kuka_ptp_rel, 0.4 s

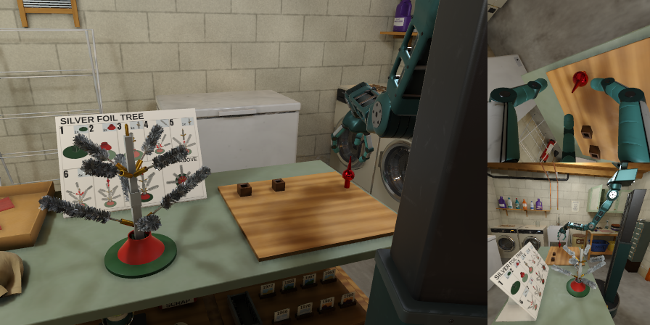R joints -4 21 73 -31 -43 -131, 633 -5 150, 34 1 -94, -82 48 -29, 79, tips 0 -48 152, 42 24 153, -41 24 153. Torso joints 835. Base. Camera -461 260 526, 93 8 -37, 8 -100 1

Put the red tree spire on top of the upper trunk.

PTP_REL {A1 -0.44, A2 2.88, A3 -17.85, A4 -13.39, A5 11.17, A6 16.19}
GRIP(57.4)
SET_thumb({thumb_x 0.0, thumb_y 6.6, thumb_z -0.9})
SET_index({index_x -6.7, index_y -4.3, index_z -0.9})
SET_middle({middle_x 6.6, middle_y -4.3, middle_z -0.9})
